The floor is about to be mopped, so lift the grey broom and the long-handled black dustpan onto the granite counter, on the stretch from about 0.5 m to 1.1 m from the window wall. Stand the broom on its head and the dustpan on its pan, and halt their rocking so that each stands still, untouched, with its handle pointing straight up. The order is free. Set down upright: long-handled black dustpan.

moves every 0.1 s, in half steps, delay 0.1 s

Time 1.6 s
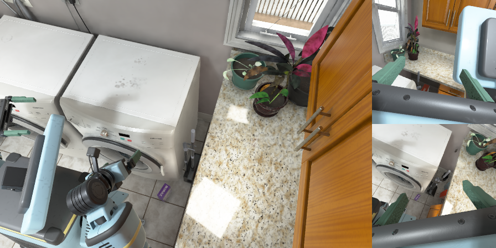C565 R446695312515573567590462521110e475703229 L364691350600508505504508400110e268741383

hold
R502500502
R508500510502502502500
R517500527504506504500
R527500543508510506500e513498518
R538502561512514508500e521500527
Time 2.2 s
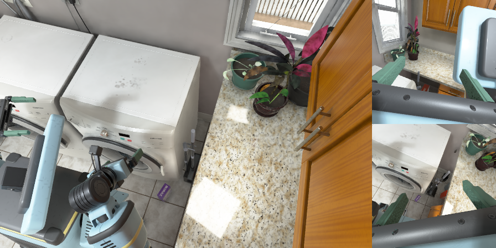C565 R448694316515572568591463518110e477703231 L364691350600508505504508400110e268741383

R549506576514518510500e525502533
R559512586516520511500e529502539
R565516596518520511500e533506543
R570524603520520511500e534510545
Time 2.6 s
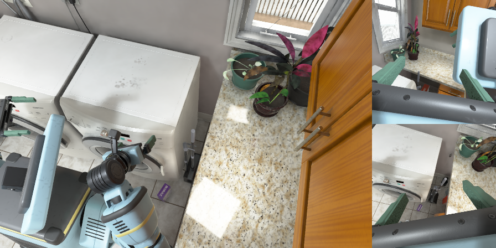C565 R459696333519566573595470502110e483703239 L364691350600508505504508400110e268741383

R574536609522520513500e536516549
R574544609524520513500e536522547
R572554607524518511500e536526549
R567564600522514509500e536532547
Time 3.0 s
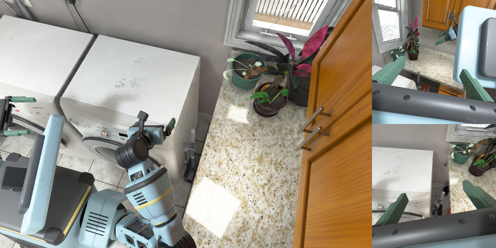C565 R475704356525557579597480484110e490707250 L364691350600508505504508400110e268741383

R557572592522510509500e535536543
R549580584520506509500e533540539
R540582571518502509500
R530584561514500508500
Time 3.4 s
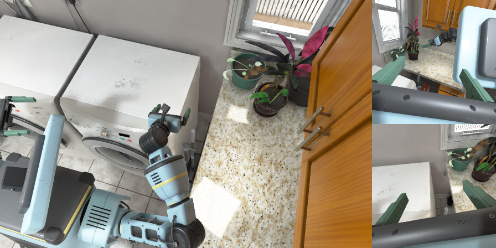C565 R487720375527547584596489475110e497715259 L364691350600508505504508400110e268741383

R518584551512498506500
R511580538510496506500
R505574528508494506500
R501562520508494506500e512530510
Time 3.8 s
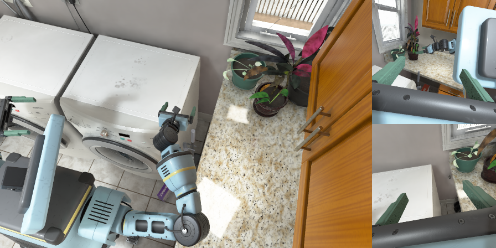C565 R491738385523541588597496477110e501723263 L364691350600508505504508400110e268741383

R498550514506494506500
R496536510
R498524506500498502500
hold
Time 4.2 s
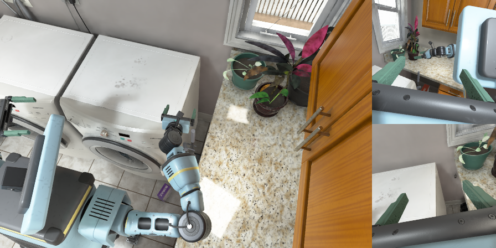C565 R491748388518539590598500480110e502726265 L364691350600508505504508400110e268741383

R500502500
hold
hold
R508500496502500500460
R518500493504500498460
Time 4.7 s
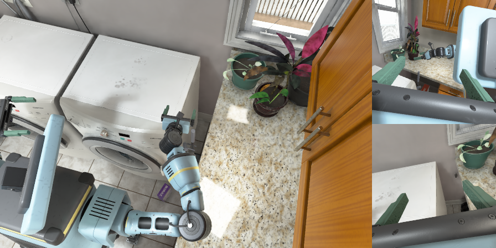C565 R491748388518539590598500480103e503727264 L364691350600508505504508400110e268741383

R535502485508500498460
R547504482512500498461
R549506482512498498500
R545504484512498496500
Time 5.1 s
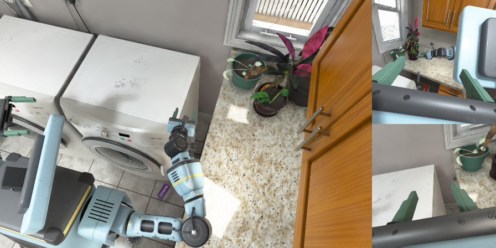C565 R499749385518533593598500481053e505746259 L364691350600508505504508400110e268741383

R532502487508500498500e496614502
R520502491506500498500
R510500496
hold
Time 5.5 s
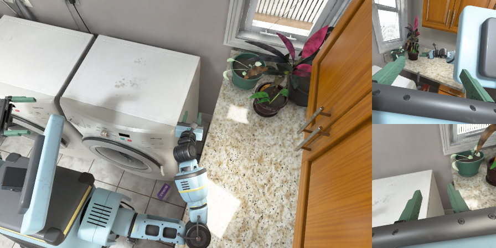C565 R505750382518527595598500482050e504763259 L364691350600508505504508400110e267741383

hold
R500500500
hold
Re498524510
Re495546520
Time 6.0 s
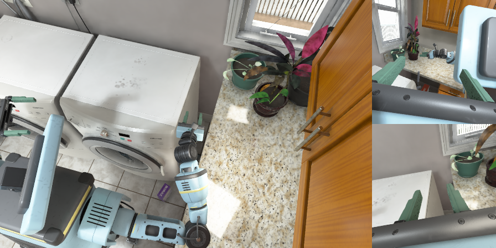C565 R505750382518527595598500481050e504765260 L364691350600508505504508400110e268741383

R500500500e491562530
Re487568538
Re482568543
R500500500e478566547
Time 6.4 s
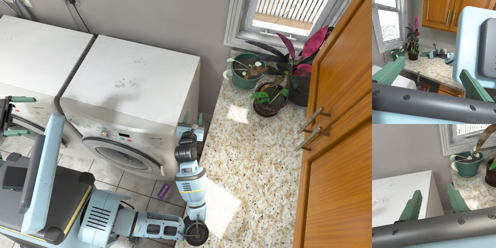C565 R505750382518527594598500481050e501779267 L364691350600508505504508400110e268741383

Re474564549
Re470560553
R500500500e468556557
Re466552561
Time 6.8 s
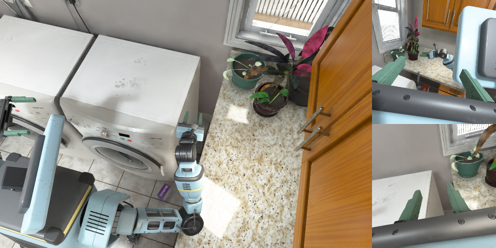C565 R505750382518528594598500482050e495792279 L364691350600508505504508400110e268741383

Re462548563
Re460542563
R502498500e458536565
R502500502500502500500e456532567
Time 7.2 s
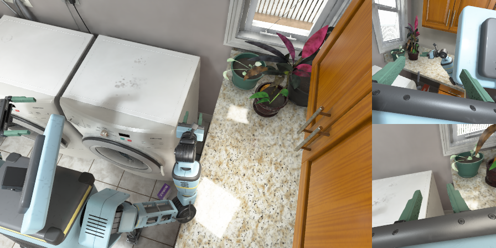C565 R505750382518528594598500482050e486801292 L364691350600508505504508400110e268741383

Re466520549
R500500500
hold
hold
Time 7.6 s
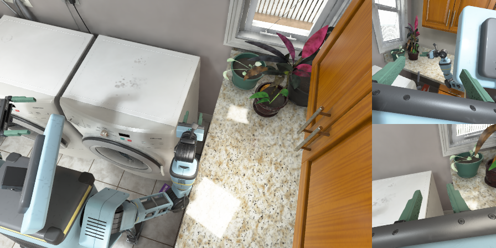C565 R505750382518528594598500481050e482804298 L364691350600508505504508400110e268741383

hold
R498510500
R498522496502500498500
R496542492
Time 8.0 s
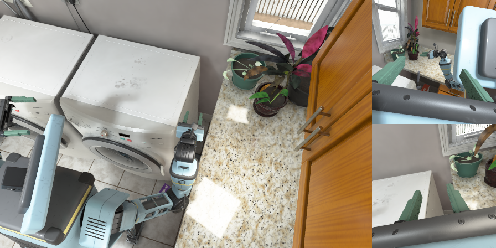C565 R505751382518528594598500481050e481806297 L364691350600508505504508400110e268741383

R494560488504502500500
R492576486504502500500e445560460
R493584484504502498500
R493588484504502498500
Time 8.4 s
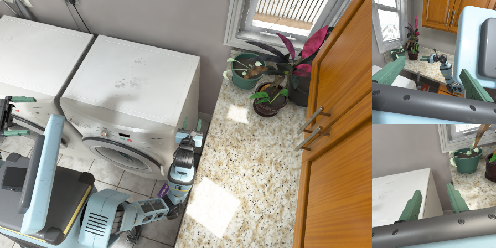C565 R504765379519525595598500480050e471817288 L364691350600508505504508400110e268741383

R493590482504502500500
R493590482504502500500
R493588482
R493580484502502500500
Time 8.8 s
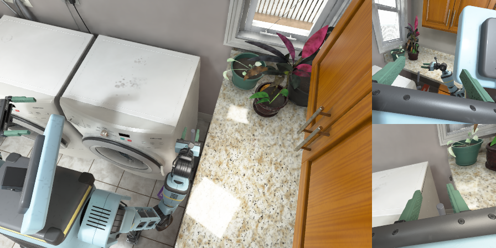C565 R502785376521522595598500479050e457827276 L364691350600508505504508400110e268741383

R494570486502502500500
R496550490502502500500
R498530494e474508487
R498514498e484506497
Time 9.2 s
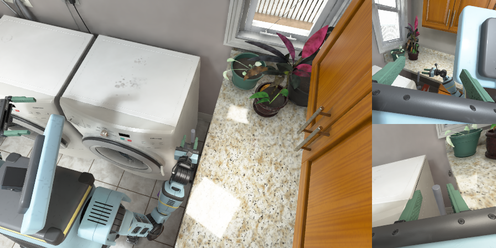C565 R501798373522521595597500477050e449830270 L364691350600508505504508400110e268741383

hold
hold
hold
hold
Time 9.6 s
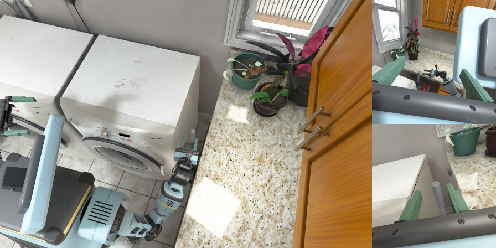C565 R501799373522521595597500477050e448830270 L364691350600508505504508400110e268741383

hold
R502508504
R504518508
R505532516
R507544524
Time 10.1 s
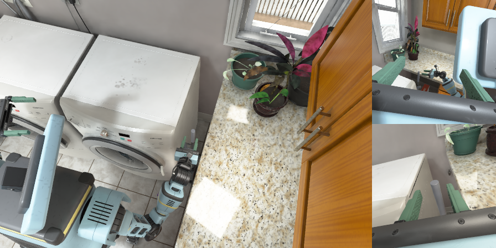C565 R501802374522521595597500478050e447830270 L364691350600508505504508400110e268741383

R509550534
R511550542
R512544548
R514534551
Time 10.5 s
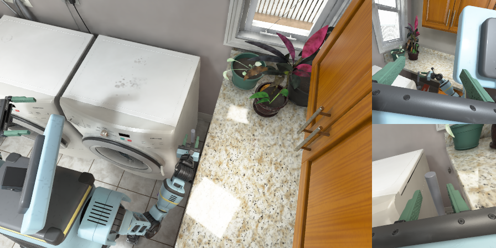C565 R503813383522521595597500478050e447830274 L364691350600508505504508400110e268741383

R512522546
R509516540
R507510526
R503506516
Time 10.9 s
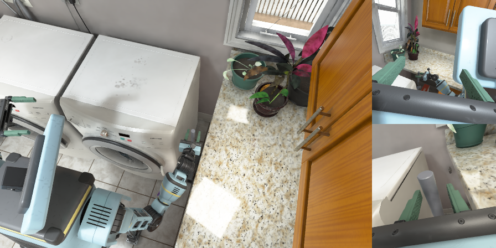C565 R506817392522521595597500478050e449829281 L364691350600508505504508400110e268741383

hold
R500500502
hold
R500500500500500500494
hold
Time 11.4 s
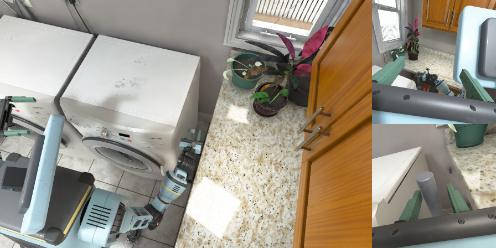C565 R506817393522521595597500478050e449829282 L364691350600508505504508400110e268741383

R500500500500500500494
hold
R500500500500500500494
hold
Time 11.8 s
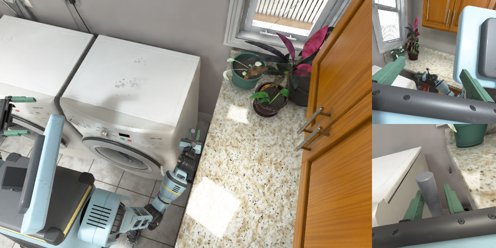C565 R506817393522521595597500478034e449829282 L364691350600508505504508400110e268741383

R500500500500500500494
hold
R500500500500500500494
hold
